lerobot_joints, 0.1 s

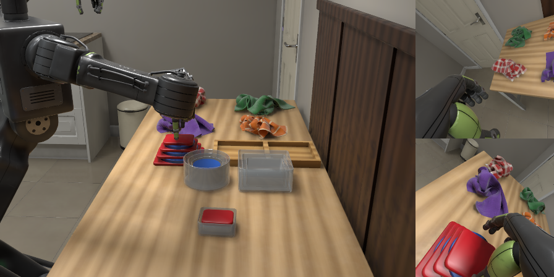R joints 68 61 -83 119 66 -47 14, 431 -159 98, 1 1 -100, 67 74 1, 91, tips 15 -6 125, 24 100 125, 7 100 126, -10 40 66, -21 39 60. L joints 118 75 -69 107 91 -102 32, 398 371 445, 0 0 -100, -100 0 0, 55, tips 15 -12 124, 21 -82 126, 4 -82 125, -12 -83 122, -27 -84 109. Torso joints 430. Base. Camera -322 -1259 591, 58 73 -37, 78 -62 0
{"right_j1.pos": 68.3, "right_j2.pos": 61.0, "right_j3.pos": -83.5, "right_j4.pos": 119.1, "right_j5.pos": 66.2, "right_j6.pos": -47.1, "right_j7.pos": 14.0, "right_grip.pos": 95, "right_thumb_x.pos": 14.9, "right_thumb_y.pos": -6.5, "right_thumb_z.pos": 124.6, "right_index_x.pos": 24.2, "right_index_y.pos": 99.8, "right_index_z.pos": 125.3, "right_middle_x.pos": 6.5, "right_middle_y.pos": 100.1, "right_middle_z.pos": 125.6, "right_ring_x.pos": -9.8, "right_ring_y.pos": 40.2, "right_ring_z.pos": 66.4, "right_little_x.pos": -21.1, "right_little_y.pos": 39.0, "right_little_z.pos": 59.7, "left_j1.pos": 117.5, "left_j2.pos": 74.9, "left_j3.pos": -69.2, "left_j4.pos": 107.2, "left_j5.pos": 91.2, "left_j6.pos": -101.8, "left_j7.pos": 32.0, "left_grip.pos": 57, "left_thumb_x.pos": 15.0, "left_thumb_y.pos": -11.8, "left_thumb_z.pos": 124.1, "left_index_x.pos": 20.9, "left_index_y.pos": -81.9, "left_index_z.pos": 125.7, "left_middle_x.pos": 4.1, "left_middle_y.pos": -81.7, "left_middle_z.pos": 125.4, "left_ring_x.pos": -12.4, "left_ring_y.pos": -82.7, "left_ring_z.pos": 121.6, "left_little_x.pos": -27.4, "left_little_y.pos": -84.4, "left_little_z.pos": 109.2, "t1.pos": 429.7, "forward.pos": 0.0, "left.pos": 0.0, "turn_left.pos": 0.0}

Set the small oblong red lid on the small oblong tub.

{"right_j1.pos": 67.4, "right_j2.pos": 60.8, "right_j3.pos": -83.7, "right_j4.pos": 118.6, "right_j5.pos": 65.4, "right_j6.pos": -46.4, "right_j7.pos": 13.8, "right_grip.pos": 95, "right_thumb_x.pos": 15.0, "right_thumb_y.pos": -6.3, "right_thumb_z.pos": 124.6, "right_index_x.pos": 24.1, "right_index_y.pos": 99.7, "right_index_z.pos": 125.3, "right_middle_x.pos": 6.5, "right_middle_y.pos": 100.3, "right_middle_z.pos": 125.6, "right_ring_x.pos": -9.9, "right_ring_y.pos": 40.3, "right_ring_z.pos": 65.6, "right_little_x.pos": -20.9, "right_little_y.pos": 38.9, "right_little_z.pos": 59.7, "left_j1.pos": 117.5, "left_j2.pos": 74.9, "left_j3.pos": -69.2, "left_j4.pos": 107.2, "left_j5.pos": 91.1, "left_j6.pos": -101.8, "left_j7.pos": 32.0, "left_grip.pos": 57, "left_thumb_x.pos": 15.1, "left_thumb_y.pos": -11.6, "left_thumb_z.pos": 124.2, "left_index_x.pos": 20.9, "left_index_y.pos": -82.1, "left_index_z.pos": 125.7, "left_middle_x.pos": 4.1, "left_middle_y.pos": -81.5, "left_middle_z.pos": 125.4, "left_ring_x.pos": -12.4, "left_ring_y.pos": -82.5, "left_ring_z.pos": 121.6, "left_little_x.pos": -28.0, "left_little_y.pos": -85.0, "left_little_z.pos": 109.4, "t1.pos": 429.7, "forward.pos": 0.0, "left.pos": 0.0, "turn_left.pos": 0.0}
